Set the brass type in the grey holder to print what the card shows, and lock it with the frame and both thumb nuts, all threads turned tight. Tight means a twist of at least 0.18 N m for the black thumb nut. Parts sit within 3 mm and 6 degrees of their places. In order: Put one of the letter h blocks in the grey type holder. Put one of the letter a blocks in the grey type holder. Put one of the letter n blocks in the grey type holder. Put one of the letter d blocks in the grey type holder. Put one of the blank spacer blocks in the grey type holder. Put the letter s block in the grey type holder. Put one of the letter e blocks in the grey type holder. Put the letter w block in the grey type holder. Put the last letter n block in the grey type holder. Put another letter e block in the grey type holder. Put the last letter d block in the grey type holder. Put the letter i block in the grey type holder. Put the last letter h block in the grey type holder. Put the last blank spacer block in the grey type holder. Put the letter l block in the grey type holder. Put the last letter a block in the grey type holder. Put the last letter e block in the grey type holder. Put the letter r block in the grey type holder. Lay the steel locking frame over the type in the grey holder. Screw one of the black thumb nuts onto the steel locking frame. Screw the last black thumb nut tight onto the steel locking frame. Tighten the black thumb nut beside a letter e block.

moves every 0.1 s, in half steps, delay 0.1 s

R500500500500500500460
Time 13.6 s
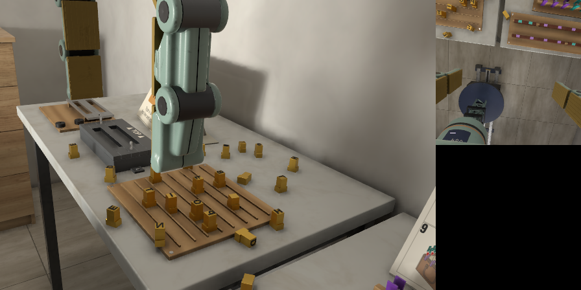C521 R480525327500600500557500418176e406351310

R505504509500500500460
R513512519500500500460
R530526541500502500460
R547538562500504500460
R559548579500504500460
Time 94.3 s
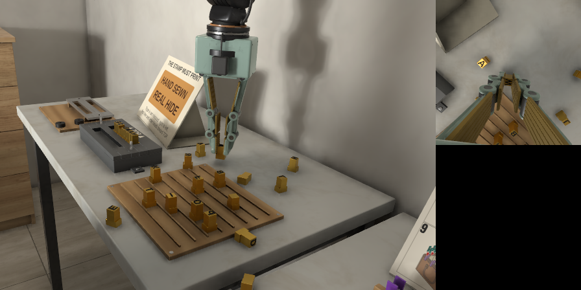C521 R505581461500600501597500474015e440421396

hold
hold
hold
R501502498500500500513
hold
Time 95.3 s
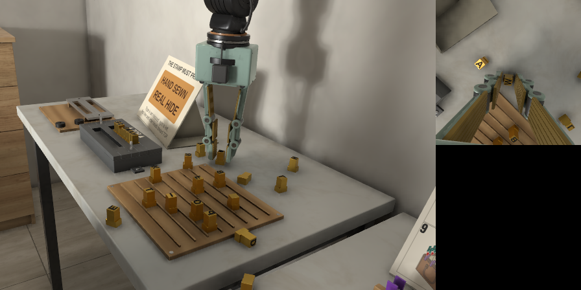C521 R505583461500600501597500474028e441422396

R497466492
R496470489497500501500
R497482488
R500494491
R500498496
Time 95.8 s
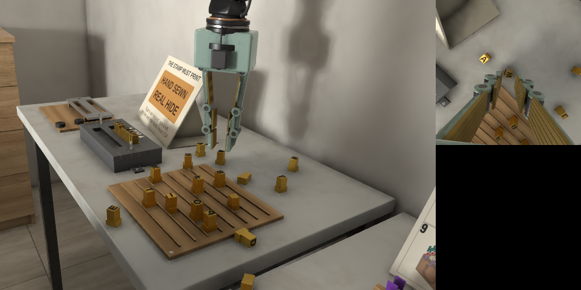C521 R504576459500600501597500474028e439417394

hold
hold
hold
R502506510
R504514517
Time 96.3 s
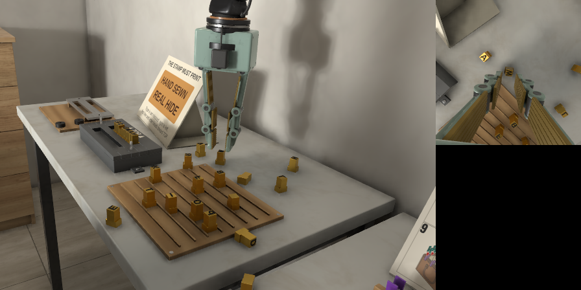C521 R504576458500600500597500474028e439417394

R504526515
R501532507
R501530503
R502518501
R500508500
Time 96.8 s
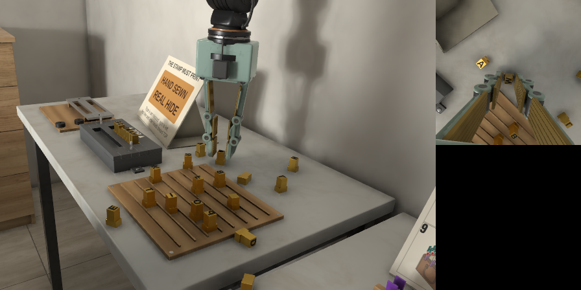C521 R505582461499600500597500474028e441422397

hold
hold
R500500500500500500472
R500500500
hold
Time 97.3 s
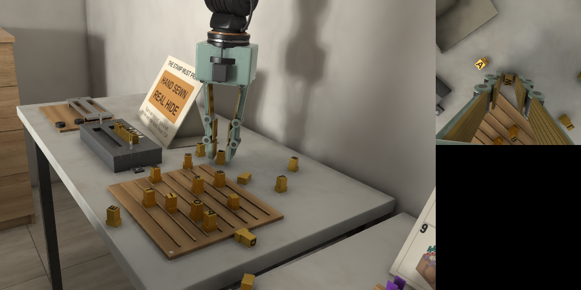C521 R505583461500600500597500474028e441423397

hold
hold
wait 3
R500486500
R500472500
R501468498
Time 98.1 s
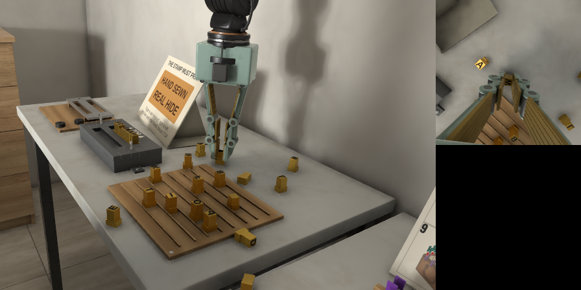C521 R505583461500600500597500474015e441422397

R500480500500500500500
R500506500
R500528500503500499500
R500532500
R500518500
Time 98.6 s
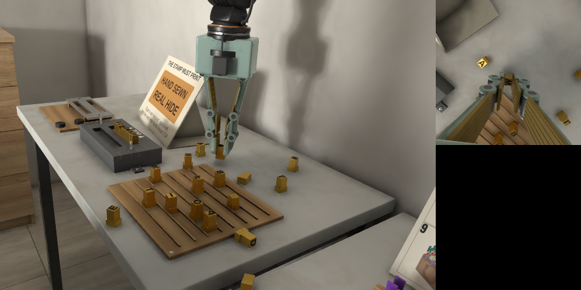C521 R505581461500600501597500474015e441421396

R500506500500500500500
hold
hold
R500502500500500500513
hold
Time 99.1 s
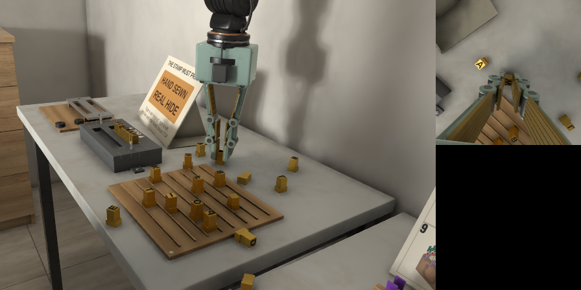C521 R505583461500600501597500474015e441422396

hold
hold
R500498500
R500488500
R499478497
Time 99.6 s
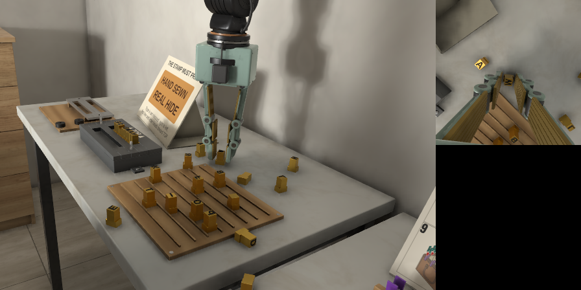C521 R505583461500600501597500474028e441423396

R499468493
R498466490
R497474488497500501500
R498488490
R498498495
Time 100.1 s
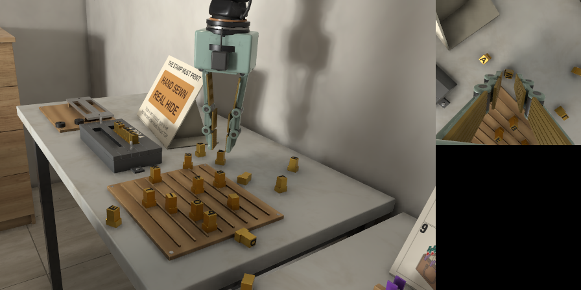C521 R504576459500600501597500474028e439417394

R499498497
hold
hold
R504508511
R505516518
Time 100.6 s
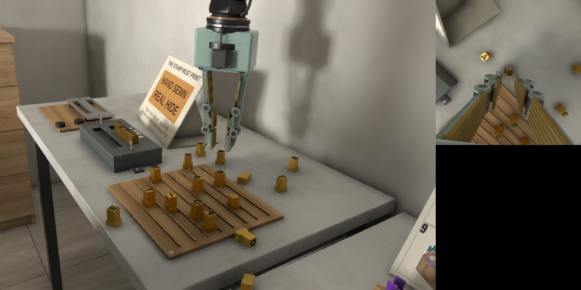C521 R504576458500600500597500474028e439417394

R504526515
R502532505
R501528503
R499518502
R500508500
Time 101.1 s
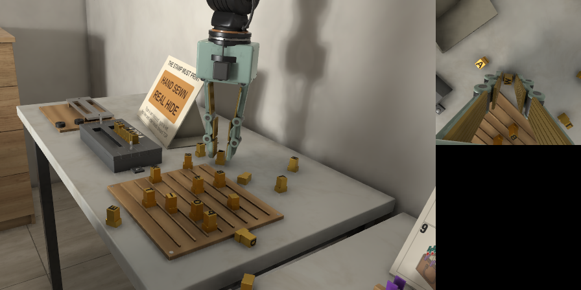C521 R505583461499600500597501474028e441423397

hold
hold
R500498500500498500472
hold
hold
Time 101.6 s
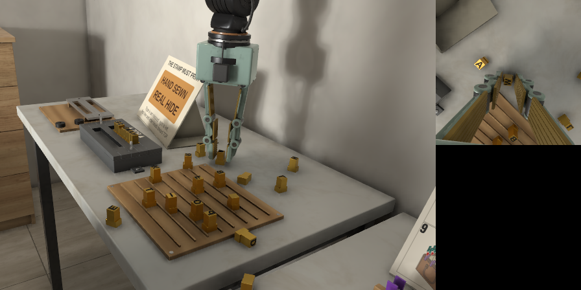C521 R505583461500600500597500475028e441423397

hold
hold
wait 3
R500486500
R500474500
R498470499501502498500
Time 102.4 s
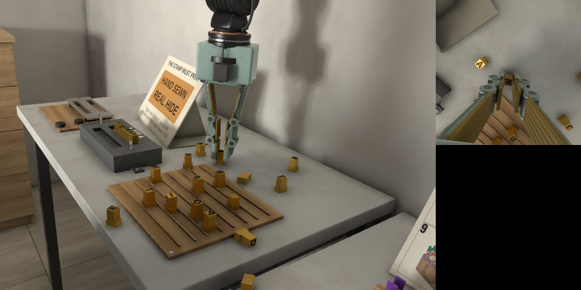C521 R505582461500600500597500475015e441422397

R500480500
R500504500
R500526500
R499532502
R500518500
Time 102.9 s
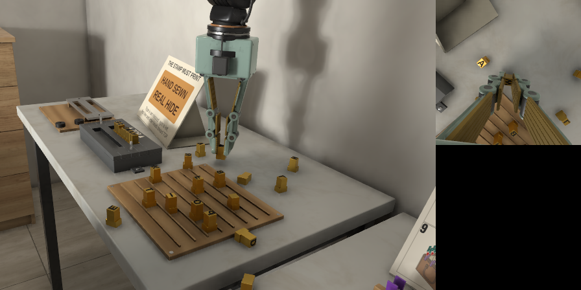C521 R505581461500600500597500474015e441421396

R500506500503500499500
hold
hold
R500502500499500502513
hold
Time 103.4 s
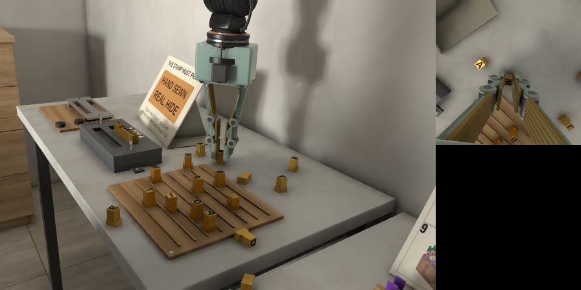C521 R505583461501600501597500474015e441422396

hold
hold
R500498500
R500490500
R499478497
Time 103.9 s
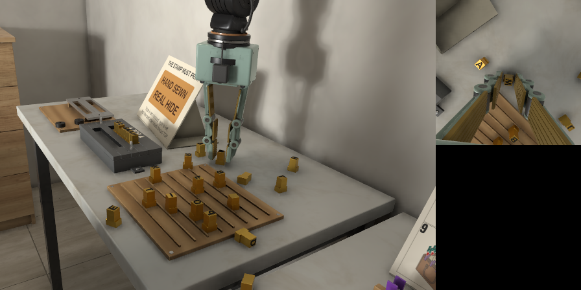C521 R505583461500600501597500474028e441423396

R498468495
R498466490498500499500
R497476488
R496488489
R499496493
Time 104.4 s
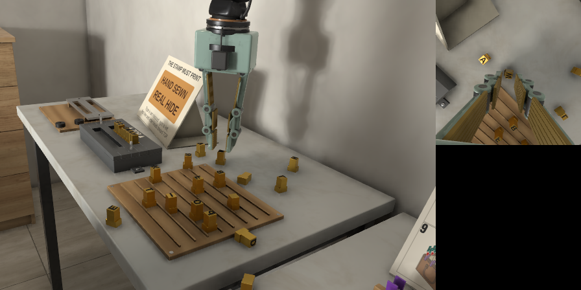C521 R505576459501600501597500474028e439417394

hold
hold
hold
R502506510
R505514518
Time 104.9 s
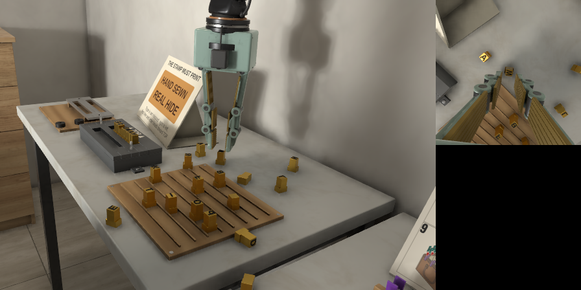C521 R504576458500600500597500474028e439416394

R506526516
R503532508
R501530503
R499518502
R500508500
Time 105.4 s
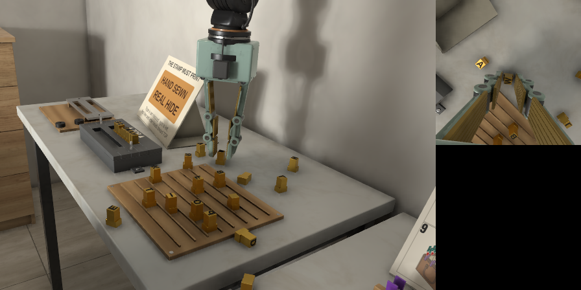C521 R505582461500600500597500474028e441423397

hold
hold
R498500499500500500472
hold
R500500500
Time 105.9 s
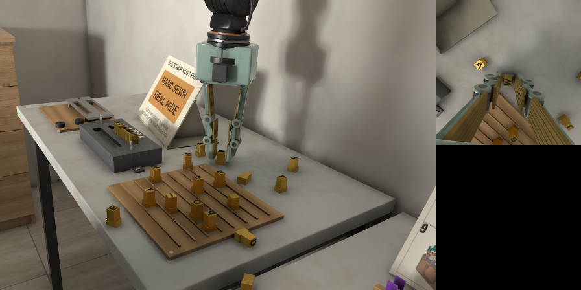C521 R505583461500600500597500474028e441423397

hold
hold
hold
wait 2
R500484500
R500472500
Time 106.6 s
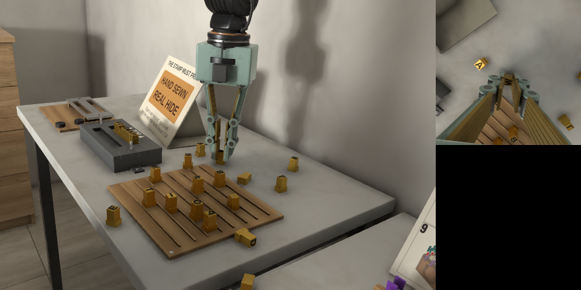C521 R505583461500600500597500474015e441423397

R498468499
R500482500502500501500
R500506500
R501528498
R500532500
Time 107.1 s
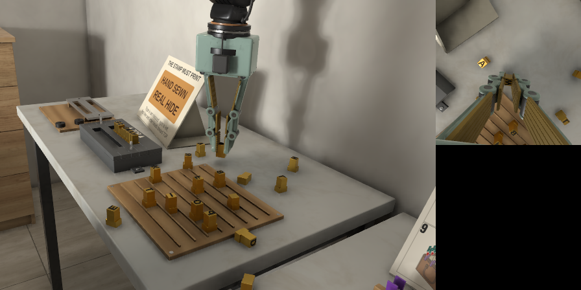C521 R505580461500600501597500474015e440420396

R500518500
R500506500
R500504500501500498500
hold
hold
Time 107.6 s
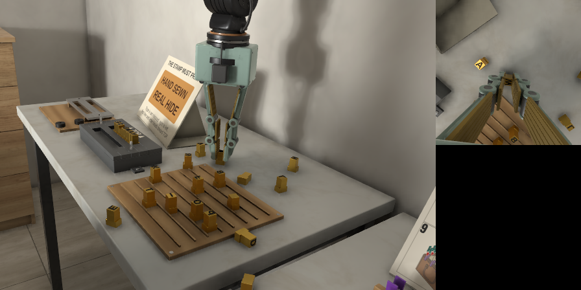C521 R505583461501600501597500474015e441422396

R500502500500500500513
hold
hold
hold
R500498500
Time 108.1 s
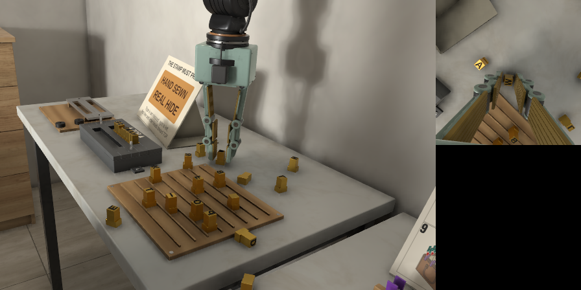C521 R505584461501600501597500474028e441422397

R500488500
R499476497
R498466495499500502500
R498466490
R499478488497500501500
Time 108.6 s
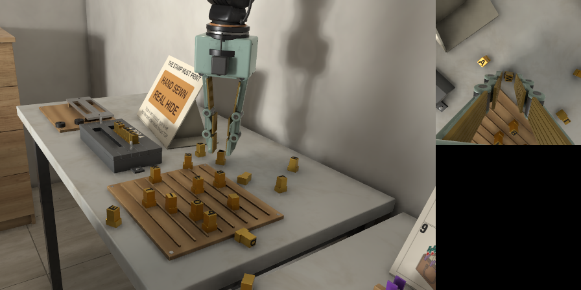C521 R505578460500600501597500474028e440419395

R499488488
R498496495
hold
hold
hold
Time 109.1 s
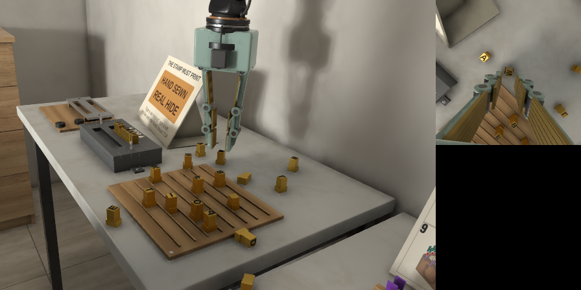C521 R504576458500600500597500474028e439416394

R500518500
R502534501
R502540501
R500528500
R500514500
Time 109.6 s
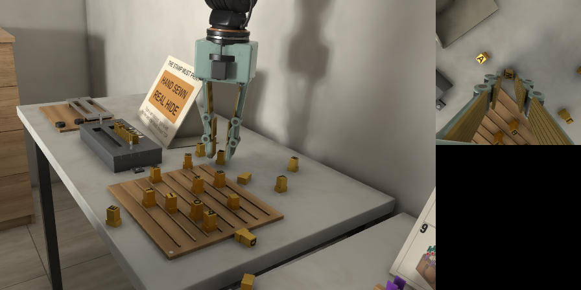C521 R505582458500600500597500474028e441420395

hold
hold
R500500500500500500472
R500500500
hold
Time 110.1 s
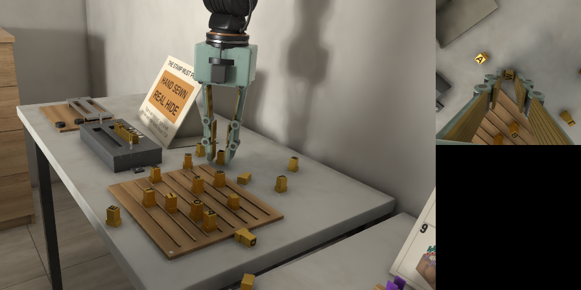C521 R505583458500600500597500474028e441421396

hold
hold
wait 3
R500480500
R499458502
R492424503500506500500
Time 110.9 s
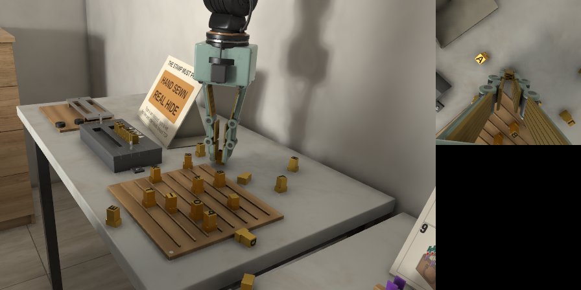C521 R505582458500600500597500474015e441420395

R482410507500518500500
R458418516499540502500
R438450527499558502500
R426480533497568503500
R423492532497572501500
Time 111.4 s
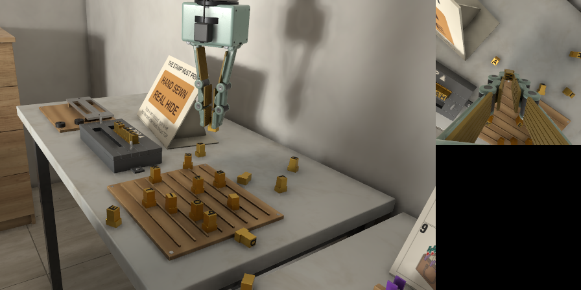C521 R496563462501600501586500448015e431407393

R422498533499570502500
R422498533501570503500
R426496533501570503500
R427498531501570503500
R428498530501570503500
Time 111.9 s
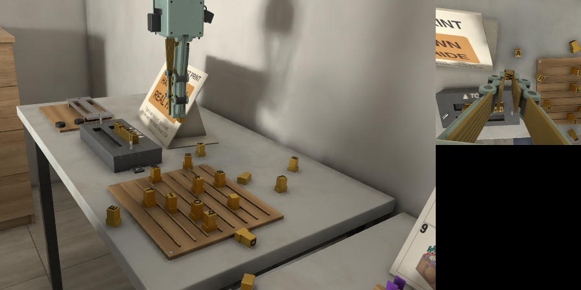C521 R476562471501600500535500406015e419402399

R428496530502568501500
R427496531502568501500
R427498531500568500500
R425498531499568502500
R425498531501568503500
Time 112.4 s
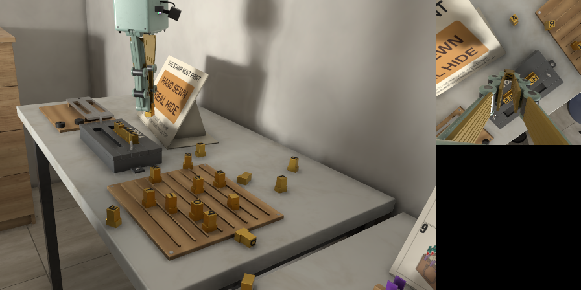C521 R456561479502600500470501405015e407399404

R431498529501564503500
R438502527501558503500
R451510522499548502500
R465518515500536500500
R481534509502520501500
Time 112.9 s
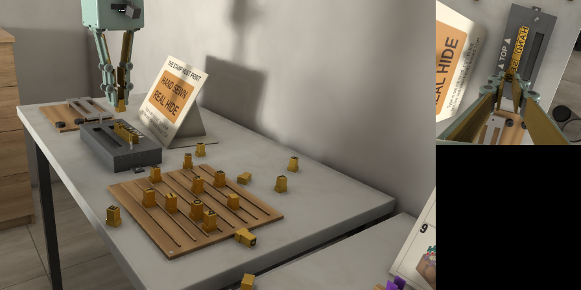C521 R439562487502600499423501436015e398398409

R492546503
R500542500
R501528498
R500512500
hold
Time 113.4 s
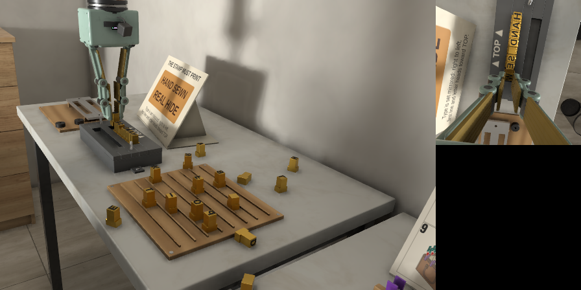C521 R436571488501600499418500443015e398404413

hold
hold
R501508498
R502518496
R503520497
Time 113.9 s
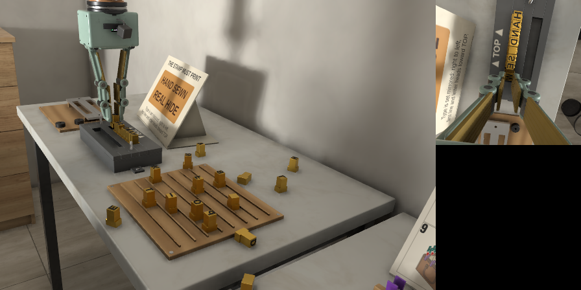C521 R436573488501600500418501443015e398404414

R502516496
R501508498
hold
hold
R501502498498500499510
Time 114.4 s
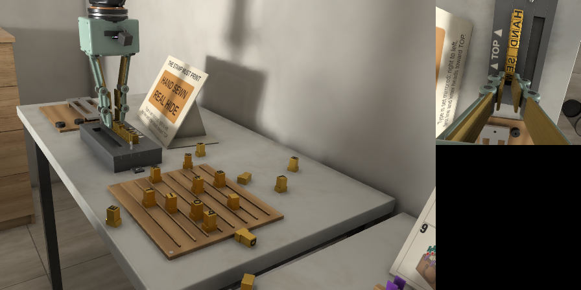C521 R436576487501600500418501443015e399406414

R501502498500500500505
hold
hold
R499496502
R500482500
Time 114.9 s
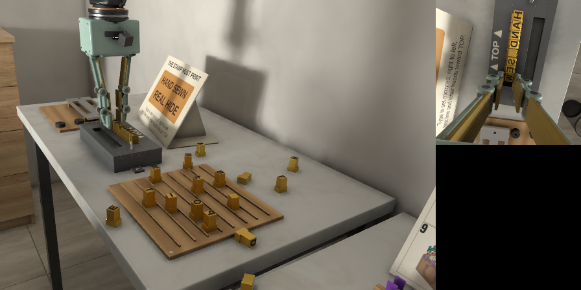C521 R437576487501600500418501443020e399406414

R500466500
R505456498500502500500
R516456494498506499508
R545470478493516501500
R574486465489528504500
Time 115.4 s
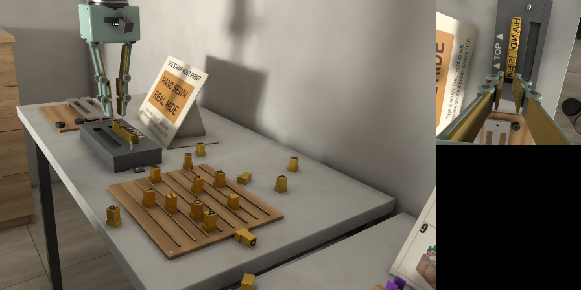C521 R438567486502600500417501444020e398401411

R602498453485538504500
R610500448483542504500
R615502446481544503500
R618504445482544501500
R618506445483544499500
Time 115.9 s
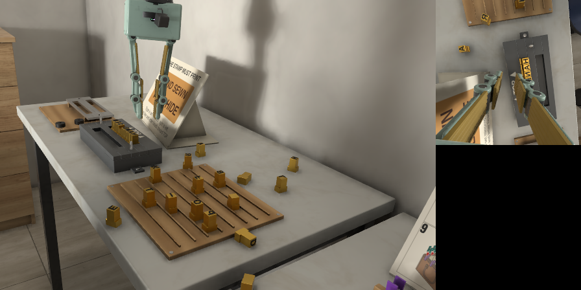C521 R464565474495599487403493476028e415409408

R616504444483544499500
R616504444482542496500
R616504444483542495500
R616506444483542495500
R614508445484540493500
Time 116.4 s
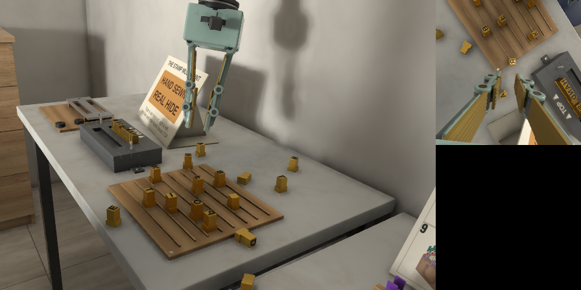C521 R495566459487596476402492517028e437426403

R602518453485536494500
R588528458487532494500
R566542470489522495500
R541548481491514496500
R519542491
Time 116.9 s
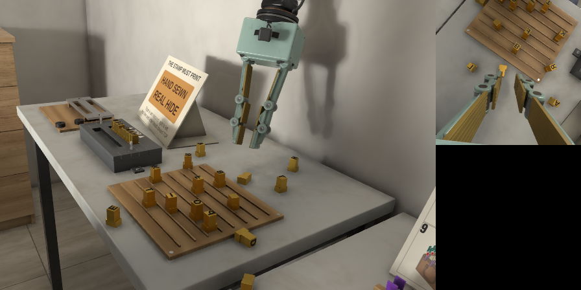C521 R520571447481594470412497548028e454449399

R506530496497502497500
R500512500
hold
hold
hold
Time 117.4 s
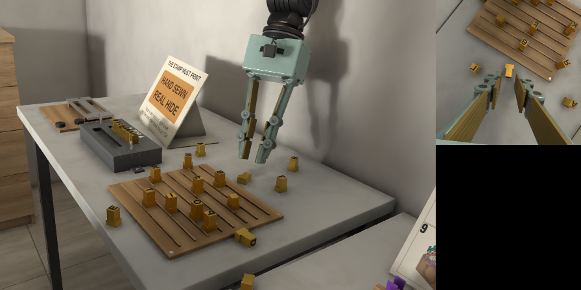C521 R522577446481593468414500551028e456455400

R499512497
R496522494
R495532491
R494534489
R495528491500500500500
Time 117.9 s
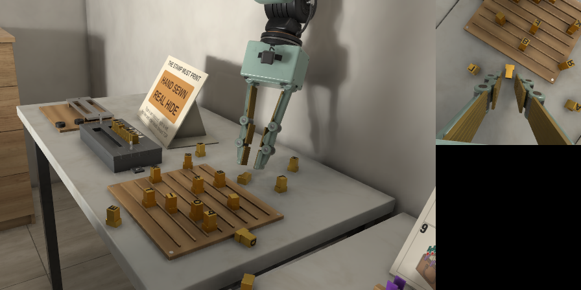C521 R522581445481593468414500551028e456456400

R496516494
hold
R500502500
hold
R500500500500500500472
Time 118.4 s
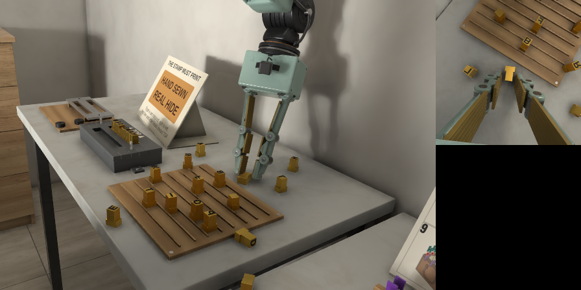C521 R521585444481593468414500551028e457457400

hold
R500500500
hold
hold
hold
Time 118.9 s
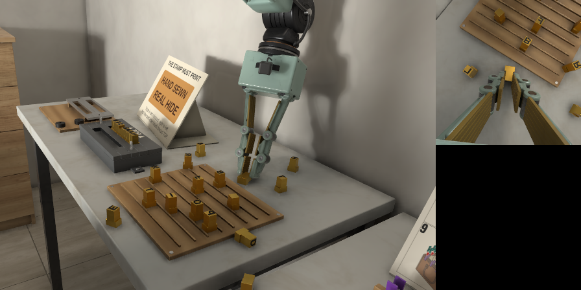C521 R521585444481593468414500551015e457457400

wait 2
R500484500
R499468502504498502500
R502460505520492513500
R504464511539486526500
R505480513557482534500
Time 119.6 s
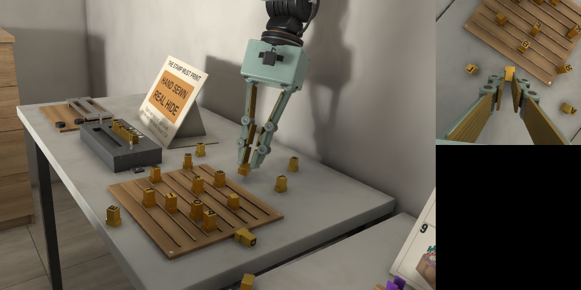C521 R521579445478594475412492546015e457452397

R505492518569480537500
R507496518576482531500
R507498518578484526500
R510496517579488515500
R510498517577492508500
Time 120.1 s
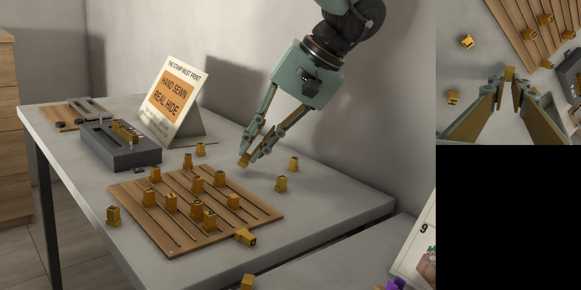C521 R522577450455586524413452509015e470448377

R508496517575498502500
R510498517571504496500
R510498517564508489500
R511498516558512482500
R508498517552516475500
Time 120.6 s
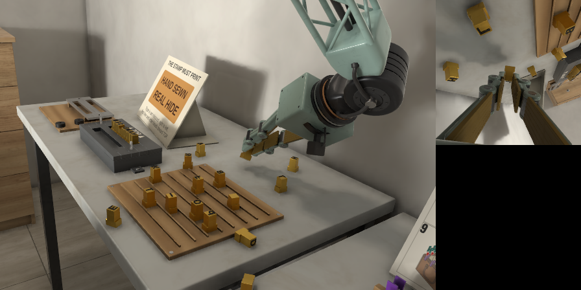C521 R524577455458558570411460479015e480448360

R509498515543520471500
R509500515533522469500
R507506514523520468500
R506516511515518472500
R504528506508512482500
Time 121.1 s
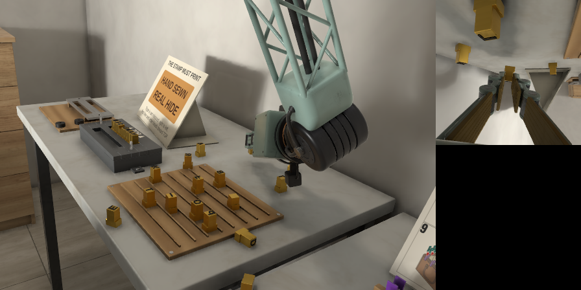C521 R526578459486539591401493487015e480445356

R501530503502506490500
R501526503
R500516500
hold
hold
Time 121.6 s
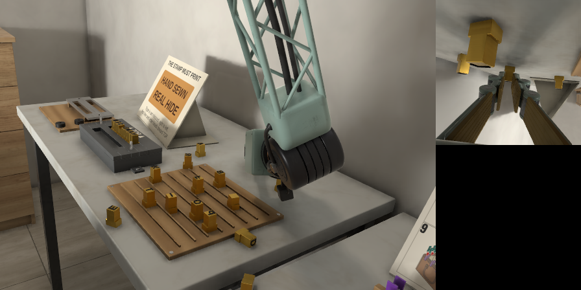C521 R527583460492537592400500491015e481449358

hold
R500502500500500500513
hold
hold
hold
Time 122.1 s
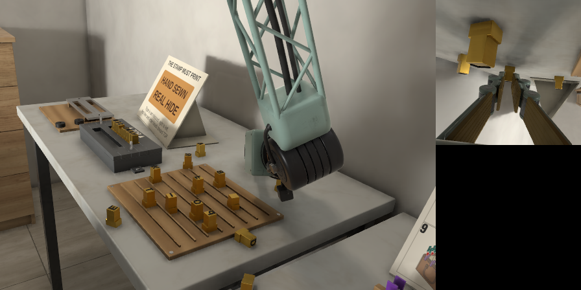C521 R527584460492538592400500492018e481449358

hold
hold
R500498500
R500486496
R500474489
R500470489497496503500
